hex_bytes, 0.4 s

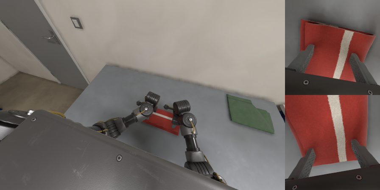R 232 714 277, 5 100 -2, 35 0 94, 75. L 50 714 339, -5 100 2, 35 0 94, 75. Base. Head 20 54. Camera 1553, 0 81 58, 100 0 0

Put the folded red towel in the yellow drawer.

8076BB7EB70885A80E6CF7F36F77EE70D7B18076D2800800800800800
